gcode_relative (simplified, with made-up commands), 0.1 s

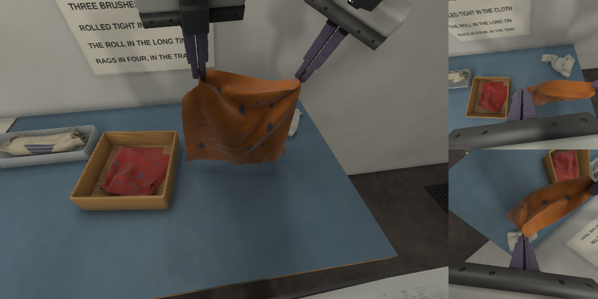R 501 -246 303, 35 9 -93, 70 64 33, 3. L 510 -29 326, 41 -2 -91, 1 -100 2, 2. Base. Head -10 50. Camera 146 -14 519, 63 -11 -76, -18 -98 0

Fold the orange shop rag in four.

T1 G91 G1 X-4.1 Y0.4 Z-5.2 A0.2 B0.9 C-0.1 S4.0
T2 G91 G1 X-3.7 Y0.2 Z-4.9 A0.2 B0.9 C0.0 S3.6
